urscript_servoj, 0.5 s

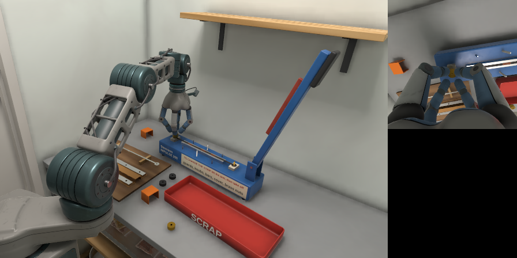R joints 40 -56 46 52 0 83 164, 668 32 115, 0 0 -100, -85 -53 0, 22, tips 0 -21 157, 20 0 156, 0 20 156, -20 0 156. Torso joints 588. Base. Camera -69 -572 587, 74 51 -44, 60 -80 6
servoj([0.6984, -0.9789, 0.7973, 0.9005, -0.0005, 1.4475, 2.8587])
rq_move(220)
set_thumb([0.000, -0.021, 0.157])
set_index([0.020, 0.000, 0.156])
set_middle([0.000, 0.020, 0.156])
set_ring([-0.020, 0.000, 0.156])
set_torso([0.588])
set_base([0.000, 0.000, 0.0000])

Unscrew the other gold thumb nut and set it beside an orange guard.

servoj([0.7106, -0.9938, 0.8066, 0.9211, -0.0011, 1.4165, 2.8626])
rq_move(215)
set_thumb([0.000, -0.022, 0.157])
set_index([0.021, 0.000, 0.157])
set_middle([0.000, 0.022, 0.157])
set_ring([-0.022, 0.000, 0.157])
